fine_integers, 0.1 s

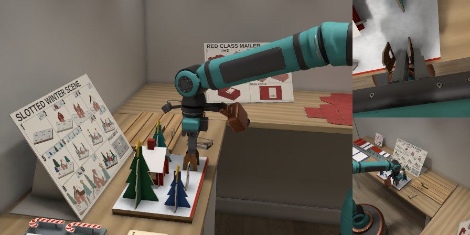R 525 -56 58, 0 0 -100, 25 -97 0, 11. Base. Camera 104 933 548, 41 -85 -33, -90 -43 0
52526,-5648,5823,31127,3941,-72,1144,0,0,0

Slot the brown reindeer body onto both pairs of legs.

52473,-5684,5816,31137,3942,-68,1769,-12,18,-1
